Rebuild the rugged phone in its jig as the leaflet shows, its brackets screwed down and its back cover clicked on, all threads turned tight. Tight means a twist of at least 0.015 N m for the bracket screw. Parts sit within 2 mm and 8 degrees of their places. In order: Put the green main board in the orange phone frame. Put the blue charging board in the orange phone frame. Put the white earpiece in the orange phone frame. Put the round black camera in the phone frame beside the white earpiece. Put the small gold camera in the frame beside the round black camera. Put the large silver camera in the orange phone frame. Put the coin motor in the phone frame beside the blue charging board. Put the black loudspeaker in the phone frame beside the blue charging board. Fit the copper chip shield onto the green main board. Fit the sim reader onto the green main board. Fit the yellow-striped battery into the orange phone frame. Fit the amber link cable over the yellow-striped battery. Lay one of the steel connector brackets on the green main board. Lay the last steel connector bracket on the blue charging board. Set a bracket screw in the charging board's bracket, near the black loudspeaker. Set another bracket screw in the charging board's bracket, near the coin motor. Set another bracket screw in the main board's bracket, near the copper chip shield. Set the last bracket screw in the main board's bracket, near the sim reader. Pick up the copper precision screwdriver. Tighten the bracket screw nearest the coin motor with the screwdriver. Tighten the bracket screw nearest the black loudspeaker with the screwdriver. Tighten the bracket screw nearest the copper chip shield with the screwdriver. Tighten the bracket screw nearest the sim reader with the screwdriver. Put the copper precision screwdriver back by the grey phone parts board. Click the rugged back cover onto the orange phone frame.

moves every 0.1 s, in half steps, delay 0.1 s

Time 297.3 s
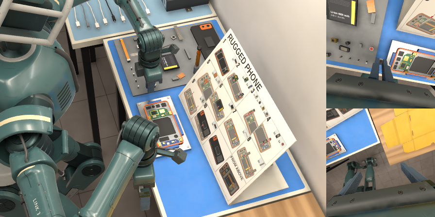C552 R494781407500600500514500401110e456756350 L498831521501600500531500405009e466777589

L497506451
L498510475
L500506491
hold
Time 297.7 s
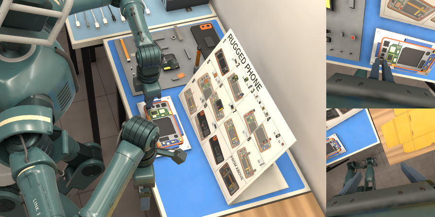C552 R494781407500600500514500401110e456756350 L497832510501600500531500405009e472779581

hold
hold
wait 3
L500508500
L500516500
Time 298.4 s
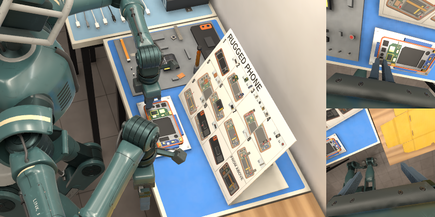C552 R494781407500600500514500401110e456756350 L497832509501600500531500405009e472779580

L500518500
L500514500
L500508500
L500504500
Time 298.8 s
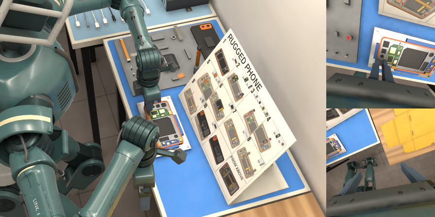C552 R494781407500600500514500401110e456756350 L497836509501600500531500405009e472781580

hold
hold
L500502500500500500507
hold
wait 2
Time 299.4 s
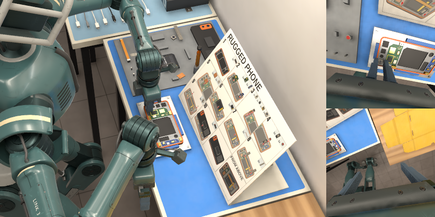C552 R494781407500600500514500401110e456756350 L497836509501600500531500405016e472781580

L499494502
L499482502
L499476522500500500504
L498482556
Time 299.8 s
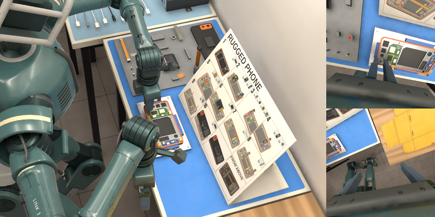C552 R494781407500600500514500401110e456756350 L497833510501600500530500405016e472780580

L498490591
L498496610500498500500
L497498612
L498498606e423476560
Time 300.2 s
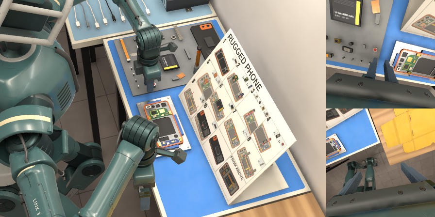C552 R494781407500600500514500401110e456756350 L497831530501600500531500405020e461777593

L498500591
L498502574
L498504554
L499508532
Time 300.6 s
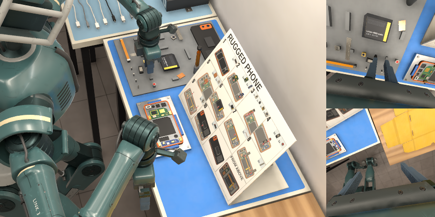C552 R494781407500600500514500401110e456756350 L496831548501600500531500405020e447774603

L500508515
hold
hold
hold
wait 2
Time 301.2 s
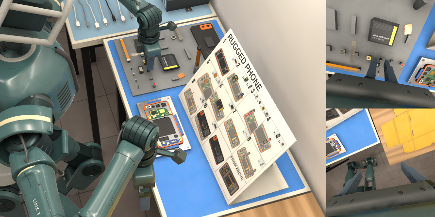C552 R494781407500600500514500401110e456756350 L496833551500600500531500405020e444773605

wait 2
L500508500
L500516500
L500518500
L502512501500500500497
L500508500
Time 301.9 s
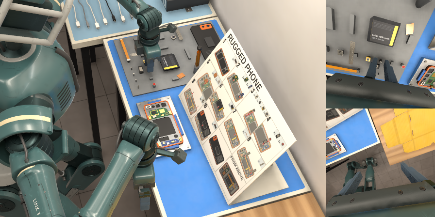C552 R494781407500600500514500401110e456756350 L496835551500600500531500405020e444775605

L500506500500500500497
hold
hold
L500500500500500500497
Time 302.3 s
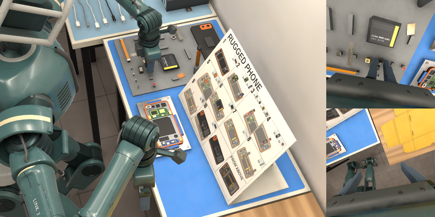C552 R494781407500600500514500401110e456756350 L496836551500600500531500405017e444775605

hold
L500500500500500500497
hold
L500500500500500500497
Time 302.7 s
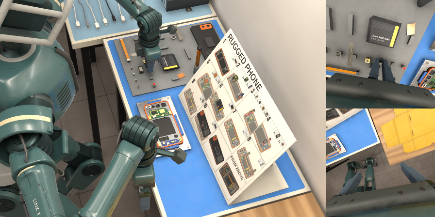C552 R494781407500600500514500401110e456756350 L496836551500600500531500405011e444775605

hold
hold
hold
L500486500
L501474494
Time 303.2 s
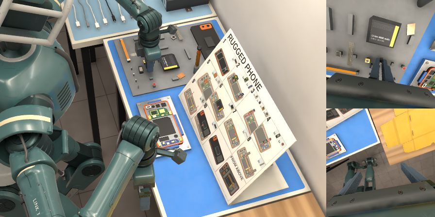C552 R494781407500600500514500401110e456756350 L496836551500600500531500405009e444775605

L504474465
L511480430
L514488403e576506455
L516496389
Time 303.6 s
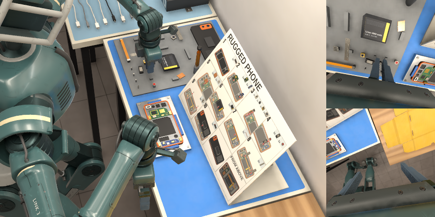C552 R494781407500600500514500401110e456756350 L498831541501600500531500405009e454775599

L515500391
L513500399
L511502420
L510504437498502499500
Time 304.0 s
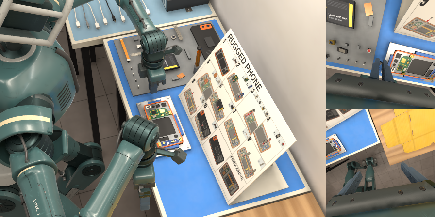C552 R494781407500600500514500401110e456756350 L500831518500600501531500405009e469778585

L507508459
L502508479
L501506492500500500500
L501502498
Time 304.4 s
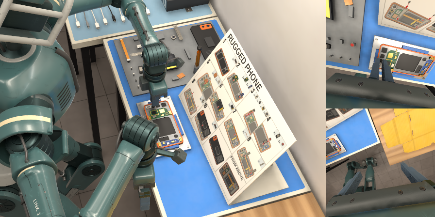C552 R494781407500600500514500401110e456756350 L501832511501600500531500405009e472779580

hold
hold
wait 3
L500508500
L500516500
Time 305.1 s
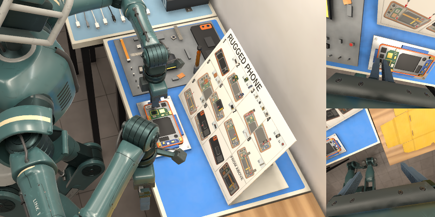C552 R494781407500600500514500401110e456756350 L502832511501600500531500405009e473779580

L500518500
L500514500
hold
hold
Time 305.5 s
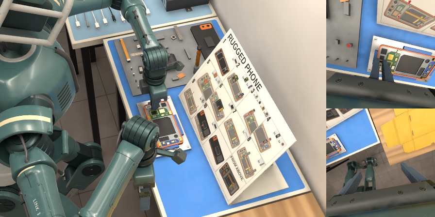C552 R494781407500600500514500401110e456756350 L502836511501600500531500405009e472781580

L500502500500500500508
hold
L499502502
hold
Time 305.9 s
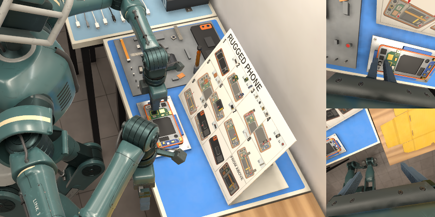C552 R494781407500600500514500401110e456756350 L502836511501600500531500405016e472781580

L499500502
L499490502
L499480506500500500506
L495478531e484480528
L488484562
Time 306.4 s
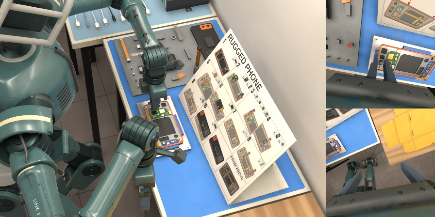C552 R494781407500600500514500401110e456756350 L501834511501600500531500405022e472780580

L482492590
L479496604
L478498610
L479498609
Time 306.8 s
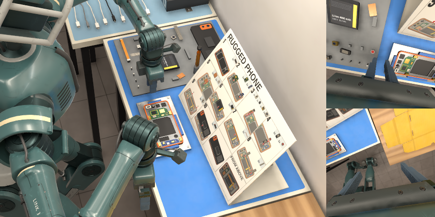C552 R494781407500600500514500401110e456756350 L498831529501600500531500405023e460777594

L480500600
L482500586
L486502572e445480526
L490502557
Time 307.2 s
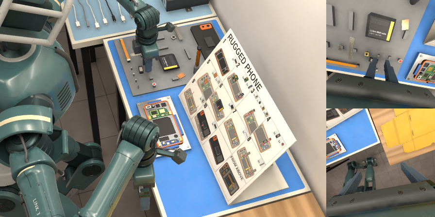C552 R494781407500600500514500401110e456756350 L494831552501600500530500405023e440772607

L495506537
L496508518
L499506506
hold
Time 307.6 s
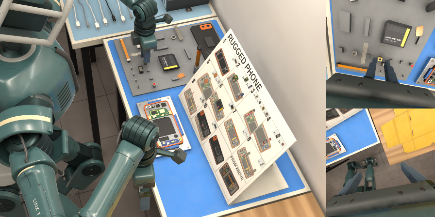C552 R494781407500600500514500401110e456756350 L493832559501600500530500405023e436771608

L500500500
hold
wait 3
L500508500
L500516500
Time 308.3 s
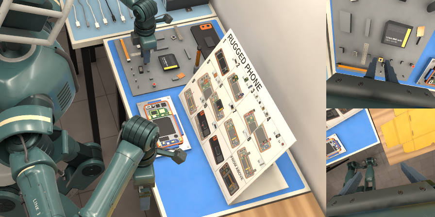C552 R494781407500600500514500401110e456756350 L493833559501600500531500405023e436771608

L500518500
L500512500500500500497
L500508500
L500506500
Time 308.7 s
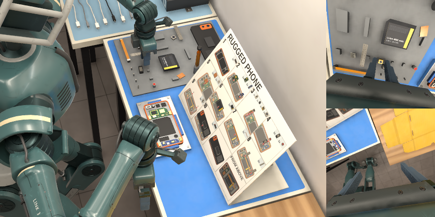C552 R494781407500600500514500401110e456756350 L493836559500600500530500405019e436772608

hold
hold
L500500500500500500497
hold
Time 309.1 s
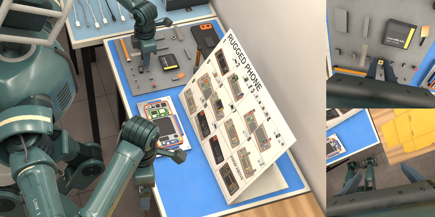C552 R494781407500600500514500401110e456756350 L493836559500600500531500405017e436773608

L500500500500500500497
hold
L500500500500500500497
hold
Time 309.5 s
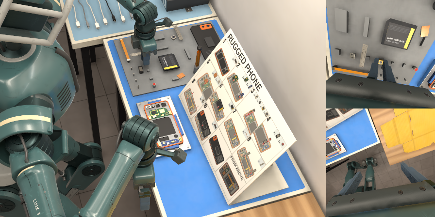C552 R494781407500600500514500401110e456756350 L493836559500600500530500405012e436773608

L500500500500500500497
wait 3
L500488500
L501476494
L506474470
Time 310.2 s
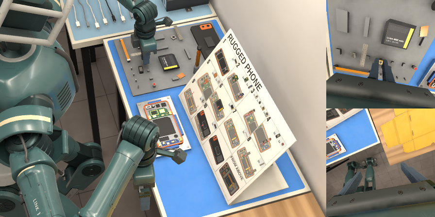C552 R494781407500600500514500401110e456756350 L493834559500600500531500405011e437772608

L515478441
L524486415
L528494396
L528500390e593514442
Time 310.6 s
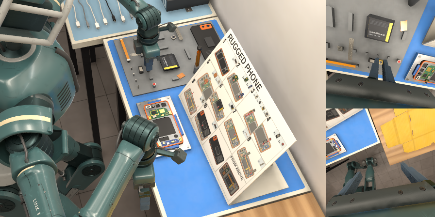C552 R494781407500600500514500401110e456756350 L496831545501600500531500405011e446774604

L527500392e590508434
L526500400
L523502412
L518504429
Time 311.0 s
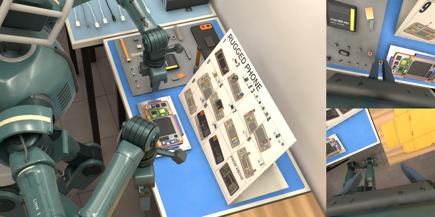C552 R494781407500600500514500401110e456756350 L502831522500600501531500405011e465776590

L513504445
L509506465
L504508480
hold
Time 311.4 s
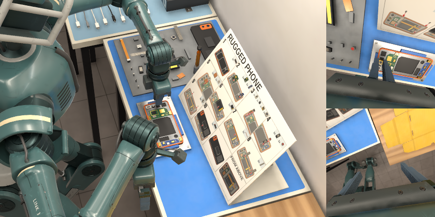C552 R494781407500600500514500401110e456756350 L504832512501600501531500405011e473778580

hold
hold
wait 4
L500508500
L500516500
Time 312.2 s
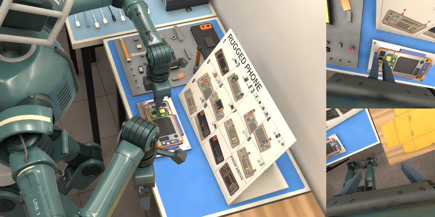C552 R494781407500600500514500401110e456756350 L504832511501600500531500405011e473779580

L500518500
L500514500
L500508500
hold
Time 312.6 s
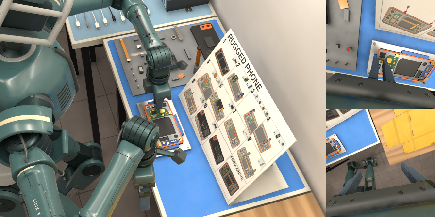C552 R494781407500600500514500401110e456756350 L504835511501600500531500405011e473780580

hold
L500502500500500500507
hold
hold
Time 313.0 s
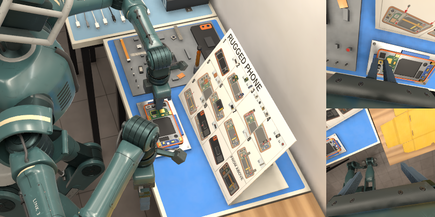C552 R494781407500600500514500401110e456756350 L504836511501600500531500405018e473780580

hold
L500494500
L500482500
L502476520500498500507
L506480555499492502500
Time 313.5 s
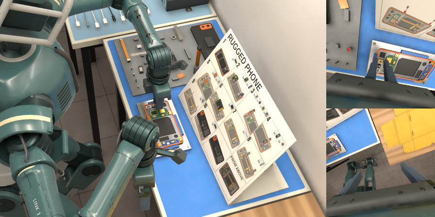C552 R494781407500600500514500401110e456756350 L504833512501600500531500405018e472779581

L512490588497488503500
L516496608496486505500e444482563
L516500618496484505500
L515500620498484506500
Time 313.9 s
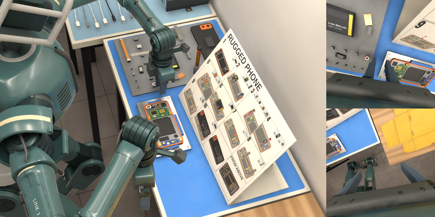C552 R494781407500600500514500401110e456756350 L507831528499600498538499407025e464777590

L514500622498484506500
L517500621498484506500
L518500619498484506500
L516500618498486506500
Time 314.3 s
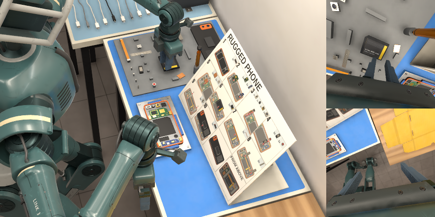C552 R494781407500600500514500401110e456756350 L511831554495600495549498413025e452775600

L515500616498486506500e476484516
L513502606498486506500
L514502589500488504500
L510506572500490504500
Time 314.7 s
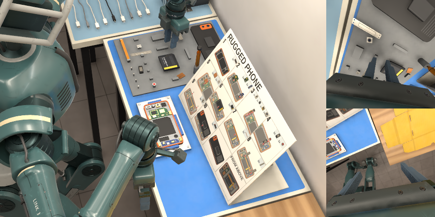C552 R494781407500600500514500401110e456756350 L514831578491599492558499418025e447772604

L507510549501494503500
L504514526
L502512510
hold
